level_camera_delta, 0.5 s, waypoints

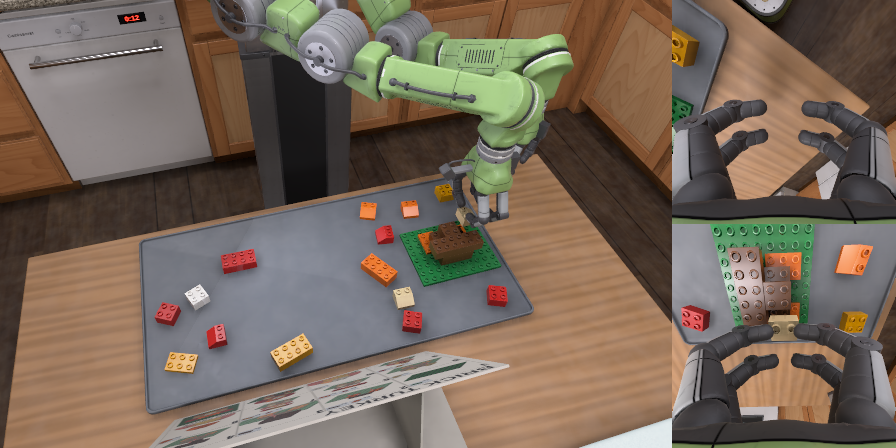R 261 722 642, -2 100 1, -28 -1 96, 19, tips 18 -18 131, 18 18 131, -18 15 130, -18 -14 130. L 370 752 802, 0 100 0, 68 0 73, 33, tips 18 25 130, 18 -25 130, -18 -25 131, -18 25 130. Base. Camera 806, 0 76 65, 100 0 0

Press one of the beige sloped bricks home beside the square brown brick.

R501502498499500499486t500503499i500495498m500498499r500502499 L499500500500501500499t500500500i500500501m500501500r500500500 B500500500
